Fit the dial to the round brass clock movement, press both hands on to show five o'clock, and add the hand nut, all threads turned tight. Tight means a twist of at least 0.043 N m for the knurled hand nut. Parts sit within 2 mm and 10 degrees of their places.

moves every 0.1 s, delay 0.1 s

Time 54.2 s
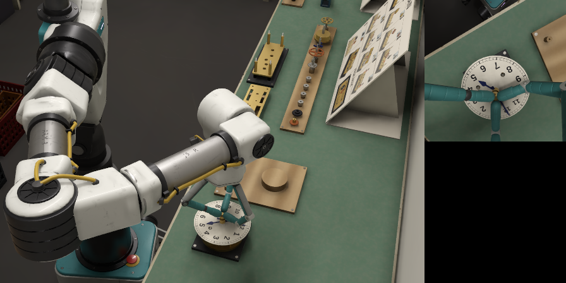C543 R506732441500600500597500523006t500492667i508505667m492505667e441653381

Rt500504498m505496497
Rm506496496
Rt500505497i493496496
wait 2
R499501501500522500500
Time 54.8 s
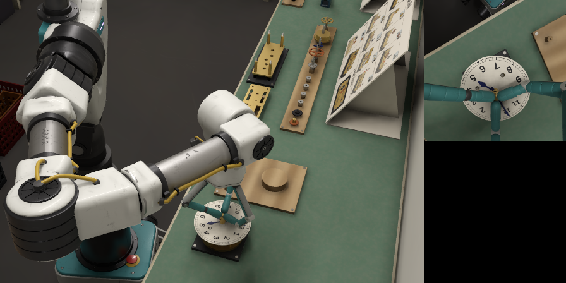C543 R506733441500600500597500523006t500492666i509505667m492505667e442653381

R499501501500544500500
R499501501500560500500
R499501501500564500500e496504498
R499501501500565500500
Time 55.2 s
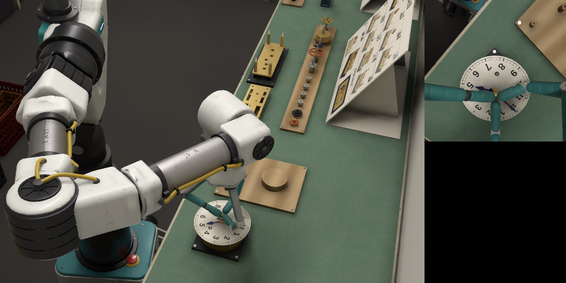C543 R506733441500600500598500483006t500492666i509505666m492505666e442652381

R499501501500566500500
R499501501500566500500
R500501501500566499500e497506499
R500501501500565500500
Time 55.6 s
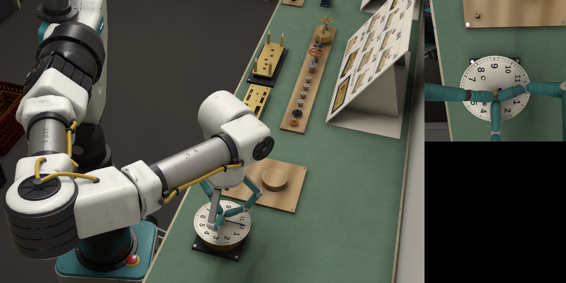C543 R506733441500600500557500418006t500492666i509505666m492505666e441652382

R500501501500565500500
R500501501500565500500
R500501501499566500500
R500501500499566500500
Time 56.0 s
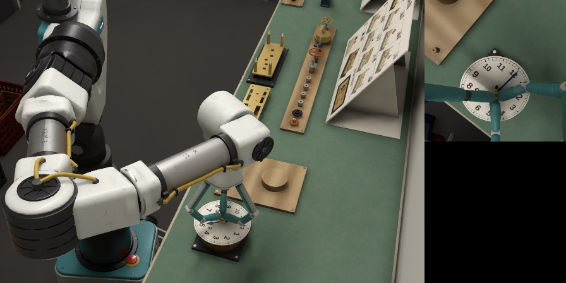C543 R506733441500600500473500404006t500492666i508506666m492505666e441651382

R500501501500566500500e496504498
R500501500500565500500
R500501500500565500500t500504498
R500501500500566500500
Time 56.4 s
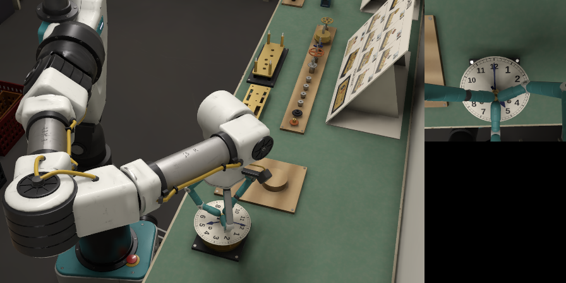C543 R506733441500600500412500452006t500492666i508506666m492505666e441651382

R500501500500566500500e497504499
R500501500500566500500
R500501500500565500500
R500501500500565500500
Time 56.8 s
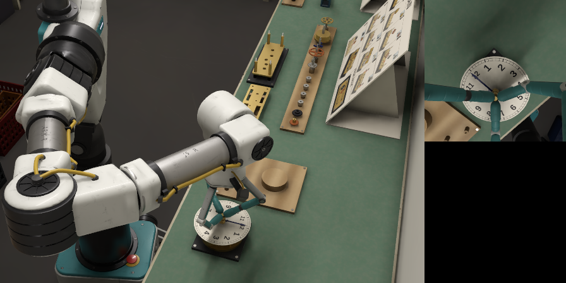C543 R506733441500600500402500519006t500492666i508506666m492505666e441651382

R500501500500566500500e498505499
R500501500500566500500
R500501500500566500500
R499501500500565500500
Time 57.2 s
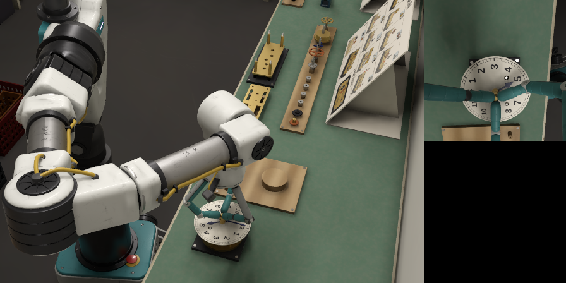C543 R506733441500600500445500583006t500492665i509506666m492506666e441651382

R499501500500565500500
R499501500500566500500e499503500
R499501500500562500500
R499501500500544500500
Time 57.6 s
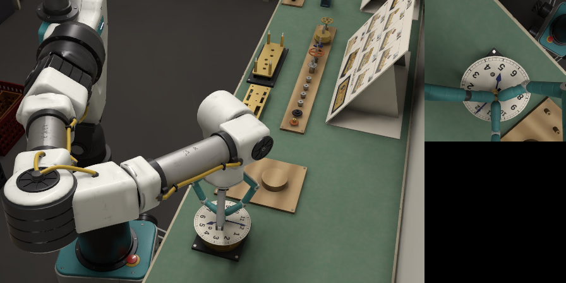C543 R506733441500600500520500598006t500492666i509506666m492506666e441649382

hold
R499501500500508500500
hold
hold
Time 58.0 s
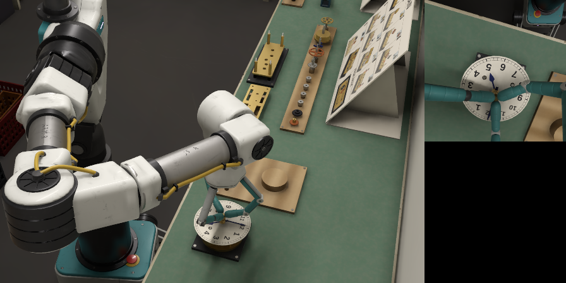C543 R506733441500600500555500583006t500492666i509506666m492506666e441649382

R499499501500500500500
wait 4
R499499501
hold
hold
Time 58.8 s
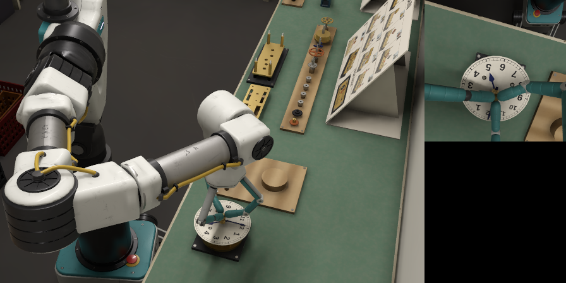C543 R506733441500600500555500583006t500492666i509506666m492505666e441649382

Rt500504499
R499500501500499500500t500502499i497498498m503498498
R499501500500494500500t500499500i500500501m500500501
R499501500500475500500i501500500m499501500
R499501500500455500500t500498500i502501500m498501500
R499501501500441500500t500498500
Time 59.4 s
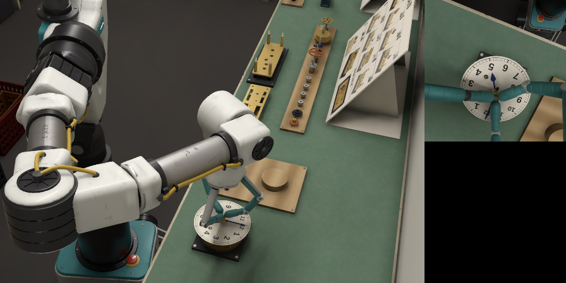C543 R506733441500600500541500591007t500492666i509506667m491506666e441649382

R500500501500436500500e498508498
R500499501500435500500
R499499501500434500500
R499499501500434500500
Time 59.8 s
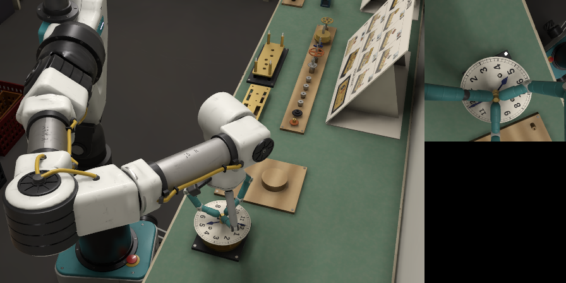C543 R506734441500600500465500594010t500490666i510507667m490506666e441650382

R499499502500434500500
R499499502500434500500
R499499501500434500500m501500500e497507498
R499498501500434499500
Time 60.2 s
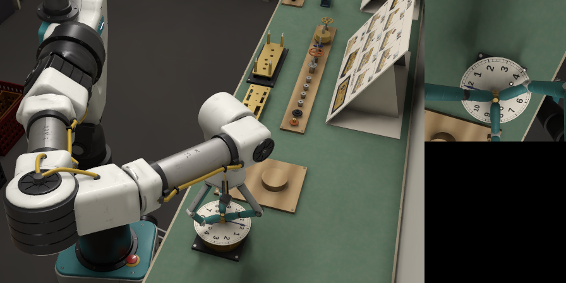C543 R506734441500600500408500540011t500490666i510507667m489506666e441650382

R499499501500434499500
R499499501500434499500
R499499501500435500500e498505499
R499499501500435500500
